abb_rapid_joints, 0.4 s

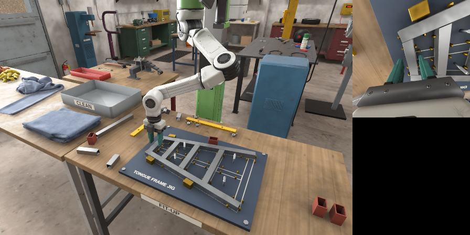R joints -55 77 124 120 120 69 106, 736 16 56, 0 0 -100, 0 100 0, 41. Torso joints 539. Base. Camera 1397 494 658, -76 -42 -50, -47 88 -1
MoveAbsJ [-55.5,77.1,123.9,119.6,119.9,68.9,106.2], vmax, fine, tool0;
g_MoveTo 40.5;
Set_torso [538.6];
Set_base [0.0,0.0,0.0];

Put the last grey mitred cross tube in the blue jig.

MoveAbsJ [-49.8,78.9,118.3,126.0,116.7,74.8,98.4], vmax, fine, tool0;
Set_base [0.1,-0.1,0.0];
